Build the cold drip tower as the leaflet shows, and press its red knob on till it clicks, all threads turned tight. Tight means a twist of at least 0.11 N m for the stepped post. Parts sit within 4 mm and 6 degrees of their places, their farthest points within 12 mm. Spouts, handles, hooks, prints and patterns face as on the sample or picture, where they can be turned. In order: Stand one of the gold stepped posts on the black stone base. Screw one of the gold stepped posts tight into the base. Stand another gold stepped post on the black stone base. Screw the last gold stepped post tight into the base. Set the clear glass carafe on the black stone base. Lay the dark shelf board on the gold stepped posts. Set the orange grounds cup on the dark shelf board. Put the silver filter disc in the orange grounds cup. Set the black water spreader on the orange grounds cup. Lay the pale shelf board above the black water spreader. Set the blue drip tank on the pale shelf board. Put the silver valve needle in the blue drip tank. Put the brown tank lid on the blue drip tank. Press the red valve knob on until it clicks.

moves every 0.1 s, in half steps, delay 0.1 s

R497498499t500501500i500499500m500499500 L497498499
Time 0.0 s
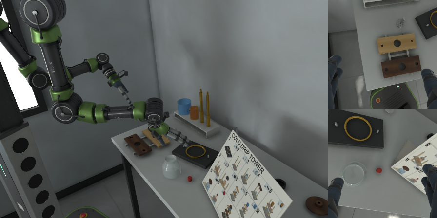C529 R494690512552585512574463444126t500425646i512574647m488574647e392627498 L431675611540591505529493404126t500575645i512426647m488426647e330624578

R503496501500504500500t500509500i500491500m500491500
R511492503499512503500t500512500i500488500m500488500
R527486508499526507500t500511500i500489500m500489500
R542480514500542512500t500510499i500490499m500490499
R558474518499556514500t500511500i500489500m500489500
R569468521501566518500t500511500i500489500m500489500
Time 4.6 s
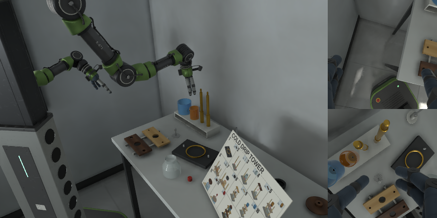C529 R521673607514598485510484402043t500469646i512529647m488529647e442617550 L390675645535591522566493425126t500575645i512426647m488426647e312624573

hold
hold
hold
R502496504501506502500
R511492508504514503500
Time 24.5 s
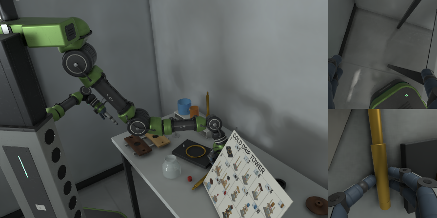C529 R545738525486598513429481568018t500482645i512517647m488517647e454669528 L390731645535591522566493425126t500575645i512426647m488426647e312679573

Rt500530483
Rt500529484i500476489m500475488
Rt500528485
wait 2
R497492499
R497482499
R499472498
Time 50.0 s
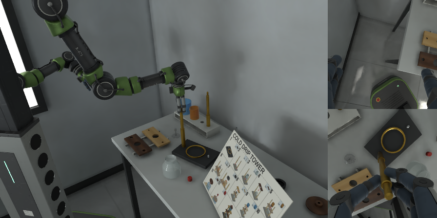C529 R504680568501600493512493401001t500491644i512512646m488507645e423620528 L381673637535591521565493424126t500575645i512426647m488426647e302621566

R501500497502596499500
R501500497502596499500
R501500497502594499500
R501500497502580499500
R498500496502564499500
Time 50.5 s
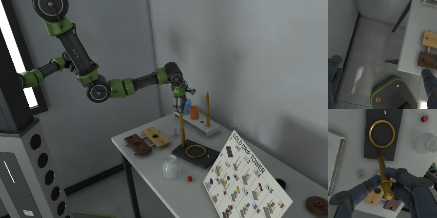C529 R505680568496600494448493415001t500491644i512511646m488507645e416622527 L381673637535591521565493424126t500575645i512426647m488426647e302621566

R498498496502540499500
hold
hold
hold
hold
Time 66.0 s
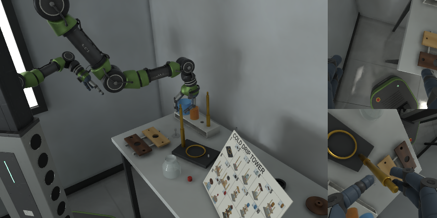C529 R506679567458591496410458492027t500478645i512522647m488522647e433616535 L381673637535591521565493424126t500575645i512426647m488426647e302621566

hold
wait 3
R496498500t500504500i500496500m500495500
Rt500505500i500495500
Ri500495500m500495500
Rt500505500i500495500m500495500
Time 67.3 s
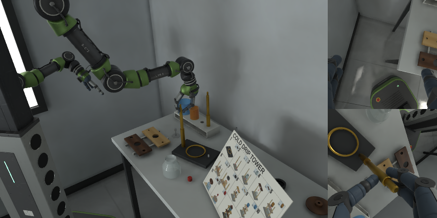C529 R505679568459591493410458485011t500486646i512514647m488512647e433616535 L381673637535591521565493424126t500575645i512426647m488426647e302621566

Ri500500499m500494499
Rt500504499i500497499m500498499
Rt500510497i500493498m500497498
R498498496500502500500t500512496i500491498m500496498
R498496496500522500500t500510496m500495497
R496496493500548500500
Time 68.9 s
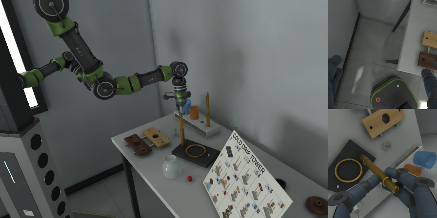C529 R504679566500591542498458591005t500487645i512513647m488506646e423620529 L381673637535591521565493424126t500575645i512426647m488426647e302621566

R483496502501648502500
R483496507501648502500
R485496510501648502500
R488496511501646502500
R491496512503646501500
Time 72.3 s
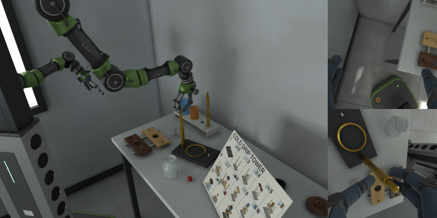C529 R505679568467591475428458445026t500479645i512523646m488521646e432616537 L381673637535591521565493424126t500575645i512426647m488426647e302621566

R496498500500486500500t500499501m500498501
R494498501500466500500i500499500m500497500
R492498502500432500500m500498500
R490498503500398500500
R488498502500372500500
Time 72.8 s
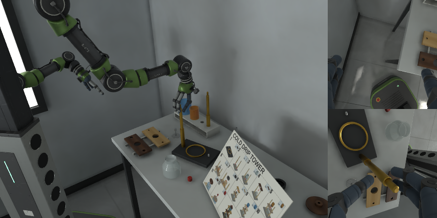C529 R505679568471591469437458434028t500477646i512522646m488522647e432616537 L381673637535591521565493424126t500575645i512426647m488426647e302621566

R488498502500360500500
R485498502500354500500
R486498499500354500500
R486498496500354500500
R488498495500354500500
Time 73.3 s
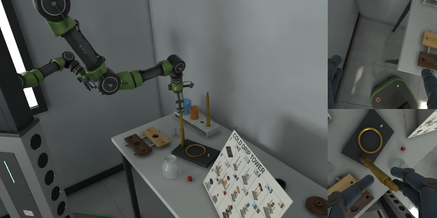C529 R503679569504590457508457410028t500477646i512522646m488522647e425619535 L381673637535591521565493424126t500575645i512426647m488426647e302621566

R489498492501352502500
R492498490501352502500
R493498488501352502500
R495498487500354500500
R496498489500354500500
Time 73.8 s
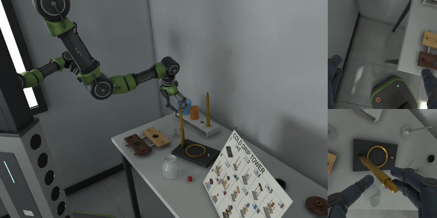C529 R503679568539590482581457461028t500477646i512522646m488522647e418622531 L381673637535591521565493424126t500575645i512426647m488426647e302621566

R499500489500354500500
R500498488498352501500
R501498490497352499500
R504498491499352498500
R505498493500352500500
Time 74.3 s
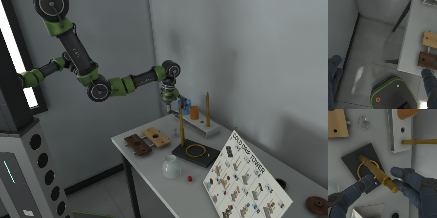C529 R503679566536590524576457549028t500477646i512522646m488522647e417622528 L381673637535591521565493424126t500575645i512426647m488426647e302621566

R506498494498352501500
R507498496497352499500
R508498498499352498500
R509498500499352498500
R508496502499352498500
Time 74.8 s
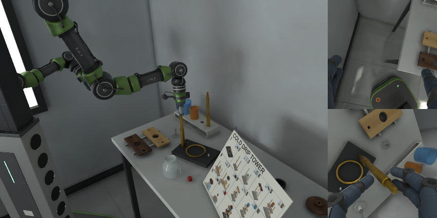C529 R504679566494590542486457589028t500477646i512522646m488522647e424620530 L381673637535591521565493424126t500575645i512426647m488426647e302621566

R507496505499354498500
R504496507499354498500
R502498508499354498500
R501498506499366498500
R500498504501386497500
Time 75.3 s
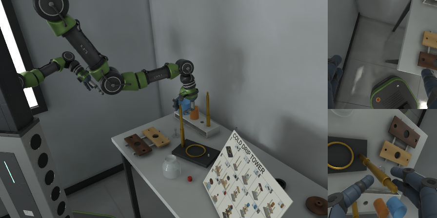C529 R505679567460590516416457534028t500477646i512522646m488522647e431617533 L381673637535591521565493424126t500575645i512426647m488426647e302621566

R499498503501420497500
R498498501502454499500
hold
R497498499500494500500
hold
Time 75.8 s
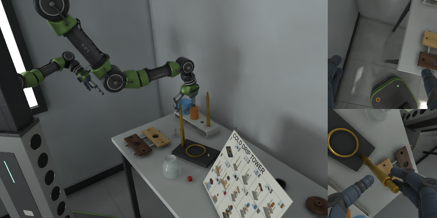C529 R505679568458591494410458485028t500477646i512522646m488522647e433616535 L381673637535591521565493424126t500575645i512426647m488426647e302621566

hold
hold
R496496500t500505500i500496500m500496500
Rt500506500m500495500
Ri500496500m500495500
Rt500506500i500496500m500495500
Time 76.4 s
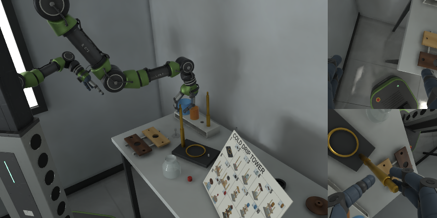C529 R505679568459591493411458484022t500481646i512519646m488519647e433616535 L381673637535591521565493424126t500575645i512426647m488426647e302621566

Rt500506500i500496500m500495500
Rt500506500i500496500m500495500
Rt500501500i500495500m500495500
Ri500500501m500495500
R495498498i500501500m500495500
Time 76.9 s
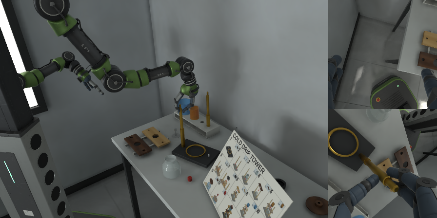C529 R505679568459591493411458484011t500486646i512515647m488513647e433616535 L381673637535591521565493424126t500575645i512426647m488426647e302621566

Rt500503499i500498500m500499500
Rt500508497i500494498m500496498
Rt500512495i500491497m500494497
R496498497500504500500t500510496i500493497m500495497
R497498495500524500500t500510496i500493497m500495498
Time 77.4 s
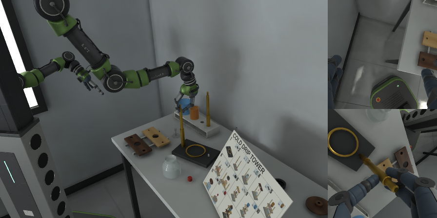C529 R505679568459591493411458484008t500487646i512514647m488509646e433616535 L381673637535591521565493424126t500575645i512426647m488426647e302621566

R496498493500550500500t500511496i500492497m500495498
R495498491500586500500t500512495i500491497
R493498488500616500500t500514494i500490496m500494497
R491498487500636500500
R488498486500644500500
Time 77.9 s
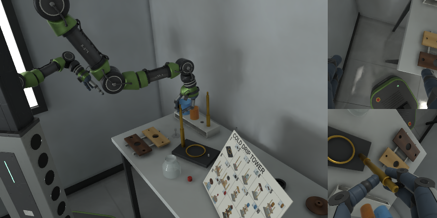C529 R505679567460591513414458528006t500487645i512513646m488508645e432617534 L381673637535591521565493424126t500575645i512426647m488426647e302621566

R487498489500646500500m500495498
R485498490501648502500
R484498491501648502500
R483498494501648502500
R483498498499648503500
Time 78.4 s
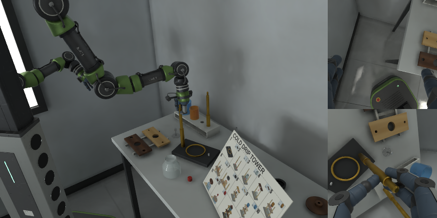C529 R504679566487590541470457585006t500488645i512513646m488508646e424620530 L381673637535591521565493424126t500575645i512426647m488426647e302621566

R482496501499648503500
R484496504501648502500
R485496506501648502500
R487496509501648502500
R488496511501648502500
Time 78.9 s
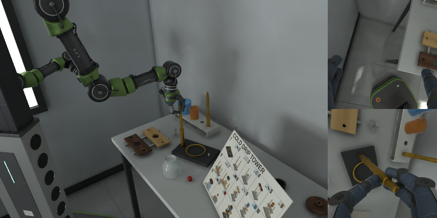C529 R503679566528590532558457569006t500488645i512513646m488508646e417622528 L381673637535591521565493424126t500575645i512426647m488426647e302621566

R492496514503648501500
R494496515503648501500
R499496514503648501500
R501496513503648501500
R504496511502648499500
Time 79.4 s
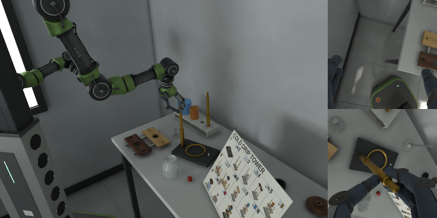C529 R502680568541590488587457476006t500488645i512513646m488508646e417622530 L380673637535591521565493424126t500575645i512426647m488426647e302621566

R507496512502648499500
R508496510502648499500
R511496508502648499500
R511496503504648498500
R512496500502648499500
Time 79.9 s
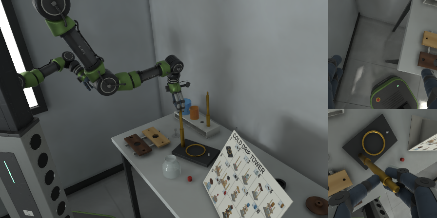C529 R503680569510590458523457413006t500488645i512513646m488508646e424619535 L380673637535591521565493424126t500575645i512426647m488426647e302621566

R512496498501648497500
R511496494501644497500
R510496492501624497500
R507496492501598497500
R503496494499560498500
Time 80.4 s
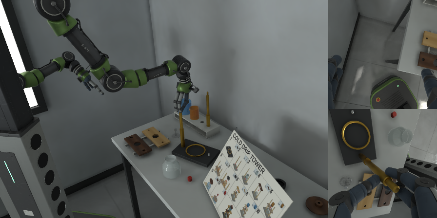C529 R504680569474591467446458428006t500488645i512513646m488508646e431616537 L381673637535591521565493424126t500575645i512426647m488426647e302621566

R502496495499530498500
hold
hold
R498496496500500500500t500512495i500489495
hold
Rt500506498i500494498m500497499
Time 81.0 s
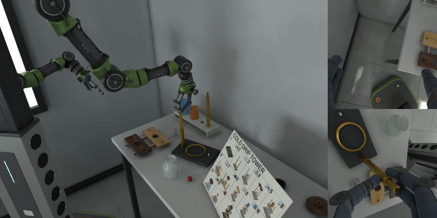C529 R505680569467591475428458445005t500489645i512513646m488509646e432616537 L381673637535591521565493424126t500575645i512426647m488426647e302621566

Rt500501500i500500501m500499500
Rt500498500i500502500m500502500
Rt500497500i500503500m500503500
R498498496t500496499i500504499m500504499
Rt500492500i500508500m500511500
Rt500491500i500508500m500514500
Ri500504500m500514500
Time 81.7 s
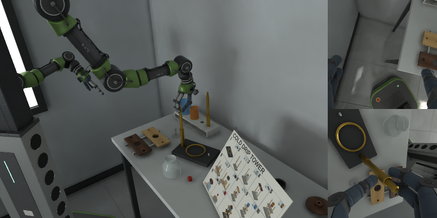C529 R505679569467591475428458445019t500482645i512520647m488516646e432616537 L381673637535591521565493424126t500575645i512426647m488426647e302621566

Rm500506500
Rm500500501
R496498500499492498500
R494500501499476494500m500498500
R491500500498452483500
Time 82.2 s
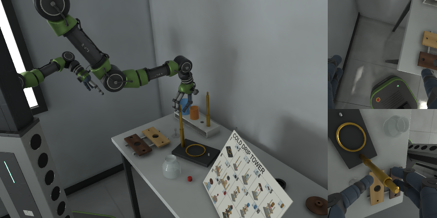C529 R505680569467591474429458443030t500477645i512523647m488523647e432616537 L381673637535591521565493424126t500575645i512426647m488426647e302621566

R488500500500426470500
R487498501503408460500
R483498498507398455500
R482498496512396452500
R485500494518396454500
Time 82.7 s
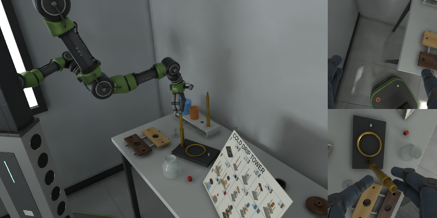C529 R504680569506594467462472412029t500477645i512523647m488523646e419621532 L381673637535591521565493424126t500575645i512426647m488426647e302621566

R488502491523398455500
R491502489528400459500
R493502488534402463500
R495502487537404468500
R497500490535412476500
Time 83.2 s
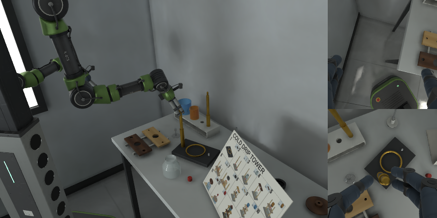C529 R502681568543590499519489402029t500477645i512522647m488523646e401625522 L381673637535591521565493424126t500575645i512426647m488426647e302621566

R499498494525426484500
R501496497514448492500
hold
hold
hold
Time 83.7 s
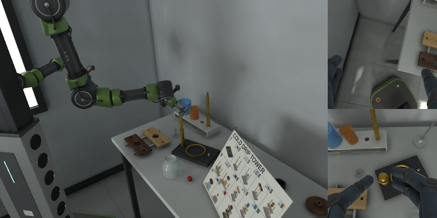C529 R503681568544583535562500421029t500477645i512522647m488523646e403625521 L381673637535591521565493424126t500575645i512426647m488426647e302621566

hold
R496498497
R496498497t500503500i500496500m500497500
Rt500504500i500495500m500496500
Rm500496500
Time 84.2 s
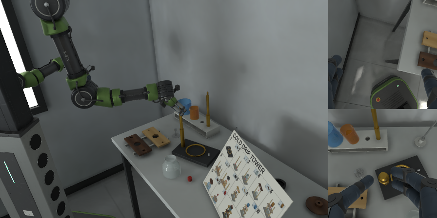C529 R502681568544583535562500422028t500477645i512522647m488522646e404625521 L380673637535591521565493424126t500575645i512426647m488426647e302621566

Rt500504500i500495500m500496500
Rt500504500i500495500m500496500
Rt500504500i500495500m500496500
Rt500504500i500495500m500496500
Rt500504500i500498500m500496500
